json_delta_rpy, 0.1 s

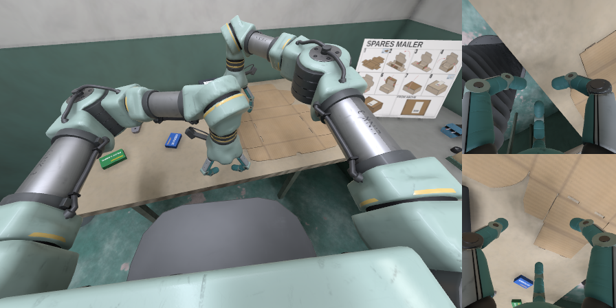R 651 -78 89, 0 0 -100, -100 -6 0, 111, tips 0 -63 146, 55 32 147, -55 32 146. L 368 -15 82, 12 0 -99, 99 5 12, 44, tips 0 30 133, 26 -15 133, -26 -15 133. Base. Head -6 52. Camera 101 -5 482, 61 -7 -79, -11 -99 0

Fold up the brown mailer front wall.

{"base": {"forward": 5.0, "left": -26.2, "turn_left": 0.4}}
